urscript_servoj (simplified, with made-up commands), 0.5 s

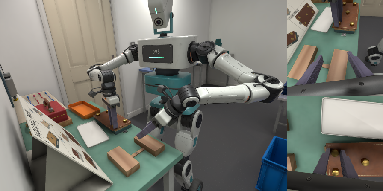R joints 68 26 -76 101 -108 98 90, 435 -87 865, 0 0 -100, -33 -94 0, 31. L joints 42 60 -51 112 -83 58 -44, 433 127 902, 12 -70 -71, -99 -17 0, 76. Torso joints 366. Base. Camera 874 517 1281, -71 -62 -34, -63 77 -7
right: servoj([1.1951, 0.4590, -1.3193, 1.7553, -1.8897, 1.7070, 1.5655])
right: rq_move(193)
left: servoj([0.7351, 1.0438, -0.8987, 1.9620, -1.4475, 1.0180, -0.7620])
left: rq_move(103)
set_torso([0.366])
set_base([0.000, 0.000, 0.0000])

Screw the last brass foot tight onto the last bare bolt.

right: servoj([1.2750, 0.4778, -1.4166, 1.7587, -1.8276, 1.6299, 0.3866])
right: rq_move(194)
